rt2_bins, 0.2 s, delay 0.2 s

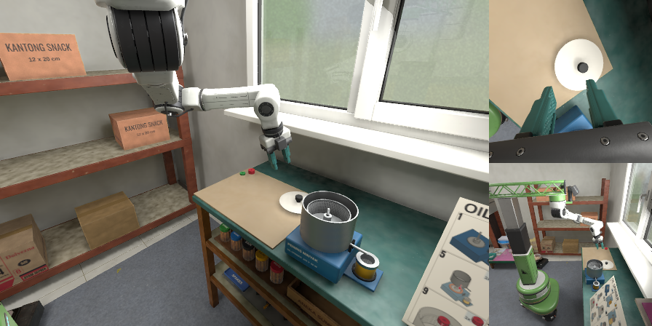R 728 -35 203, 30 -6 -95, 86 -41 30, 43. Base. Camera 91 -445 562, 66 61 -43, 67 -74 -2

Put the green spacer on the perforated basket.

0 136 148 125 122 128 157 139 128 128 128
